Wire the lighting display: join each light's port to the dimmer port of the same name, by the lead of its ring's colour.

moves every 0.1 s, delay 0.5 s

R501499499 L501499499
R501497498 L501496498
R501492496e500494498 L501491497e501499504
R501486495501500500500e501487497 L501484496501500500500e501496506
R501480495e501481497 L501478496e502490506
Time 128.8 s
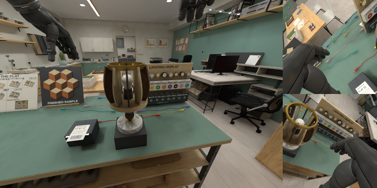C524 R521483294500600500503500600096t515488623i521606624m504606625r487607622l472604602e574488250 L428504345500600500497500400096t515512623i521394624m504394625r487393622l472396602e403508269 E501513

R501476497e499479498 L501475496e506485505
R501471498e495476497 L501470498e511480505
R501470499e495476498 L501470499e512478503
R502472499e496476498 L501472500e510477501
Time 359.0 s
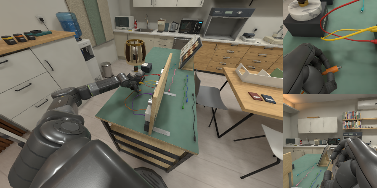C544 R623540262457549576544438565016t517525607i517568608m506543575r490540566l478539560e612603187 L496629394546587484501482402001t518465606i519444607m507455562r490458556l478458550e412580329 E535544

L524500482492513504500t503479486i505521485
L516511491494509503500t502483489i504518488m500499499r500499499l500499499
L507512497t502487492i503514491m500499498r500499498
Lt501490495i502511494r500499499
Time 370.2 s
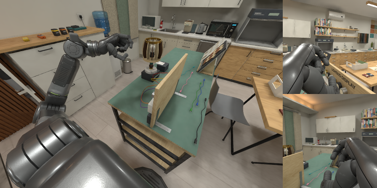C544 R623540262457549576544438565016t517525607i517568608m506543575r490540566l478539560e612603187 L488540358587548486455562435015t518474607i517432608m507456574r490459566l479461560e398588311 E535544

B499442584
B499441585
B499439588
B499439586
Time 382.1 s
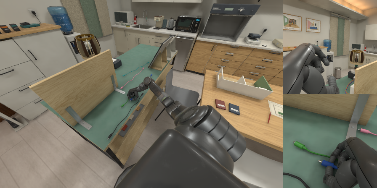C546 R479653383475586456412499548000t518536606i518556608m507544564r490541557l478541552e550613327 L370539243530548582555562444015t518474607i517432608m507456574r490459566l479461560e399588146 E456545

R503462507m500501500r500501499
R504457508500501500500m500500501r500501500
R505451510500503501500
R506448511500504502500
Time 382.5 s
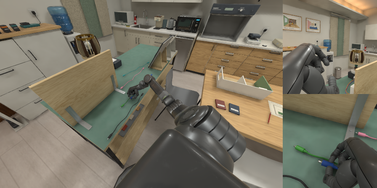C546 R479645384475586456412500548000t518535606i518556609m507545562r490542555l478542550e551611329 L370539243530548582555562444015t518474607i517432608m507456574r490459566l479461560e399588145 E456545

R506446511500506504500
R507447512500507505500
R507449512500509505500e502490507
R507450512500511506500
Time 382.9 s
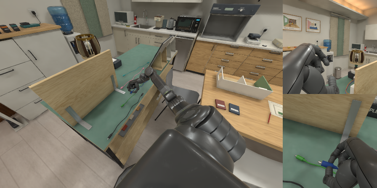C546 R481629387474586457413499550001t517535606i518556609m507546562r490543555l478543550e553606333 L370539243530548582555562444015t518474607i517432608m507456574r490459566l479461560e399588145 E456545

R507451512501513507500
R507452512502515508500
R507453512502516508500
R507452511503517509500
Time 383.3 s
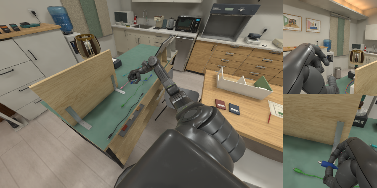C546 R483609392466585460418494558001t517535606i518556609m507545562r490543555l478543550e554601337 L370539243530548582555562444015t518474607i517432608m507456574r490459566l479461560e399588145 E456545

R507453511504517509500
R508452511505518509500
R509453511505518509500
R511453510505518509500
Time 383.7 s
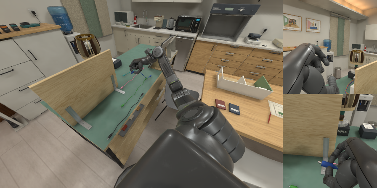C546 R485589397450581470432485572001t517535606i518556609m507545562r490543555l478543550e556598338 L370539243530548582555562444015t518474607i517432608m507456574r490459566l479461560e399588145 E456545

R514455508506517508500
R518457506507517508500
R523461503507518507500
R526466500508518507500
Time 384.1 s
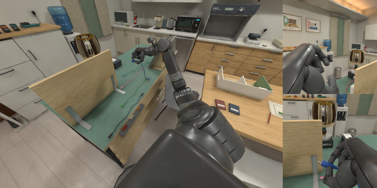C546 R487571402436576488454474585001t517535606i518556609m507545562r490543555l478543550e558595339 L370539243530548582555562444015t518474607i517432608m507456574r490459566l479461560e399588145 E456545

R531470497508518506500
R534475494509517505500e506509492
R539480491509516504500
R542485488508515503500t502515492i503486491l501499501
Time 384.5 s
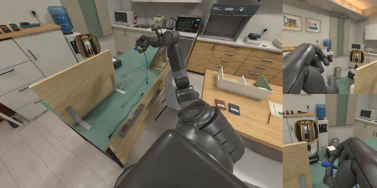C546 R494554405428568511478462590001t517535606i518556609m507545562r490543555l478543550e561593339 L370539243530548582555562444015t518474607i517432608m507456574r490459566l479461560e399588145 E456545

R547490486508514503500t503517490i504483489m500500501
R549493484507513502500t503520488i504481487
R547497484506511501500t503522486i505479485
R542499485505509501500t503524484i505477483
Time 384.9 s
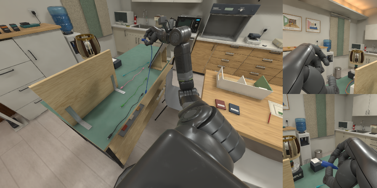C546 R507543404428560536503451587001t517535606i518556609m507545562r490543555l478543550e564596336 L370539243530548582555562444015t518474607i517432608m507456574r490459566l479461560e399588145 E456545

R537500487504507500500t504526481i506476480
R532500489503506500500
R527500491502504500500
R522500492501503500500t504525483i506477482
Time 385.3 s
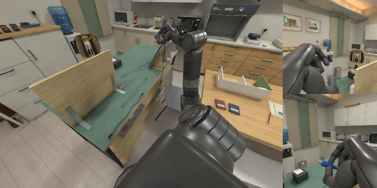C546 R526539399434553554520443580001t518535606i519556609m507545563r490543555l478542551e566603331 L370539243530548582555562444015t518474607i517432608m507456574r490459566l479461560e399588146 E456545

R517500494t502520487i504480486m500500499l500501499
R512500496t502516490i504484489m500500498r500501498
R506500499t501513493i503487492r500501499
hold
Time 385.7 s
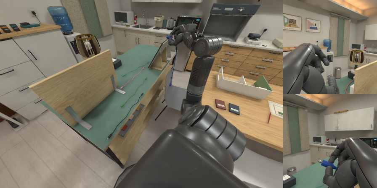C546 R540539394439549562527439575000t518535606i519556609m507545563r490543555l478542551e567607326 L370539243530548582555562444015t518474607i517432608m507456574r490459566l479461560e399588146 E456545

Rm500500501r500500501l500499501
hold
hold
hold
